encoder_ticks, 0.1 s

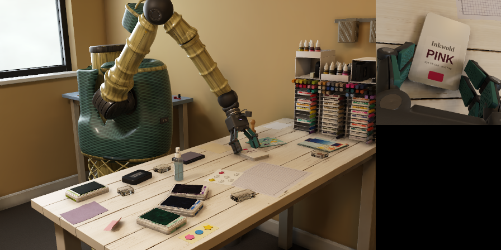R joints 143 4 35 123 -95 -46 127, 674 -24 26, 52 -20 -83, -35 -94 0, 83. Torso joints 412. Base. Camera 1506 -1471 542, -60 76 -24, 79 61 -3
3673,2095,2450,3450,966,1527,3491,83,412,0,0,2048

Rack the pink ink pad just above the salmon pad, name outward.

3681,2098,2454,3449,978,1526,3479,72,412,0,0,2048
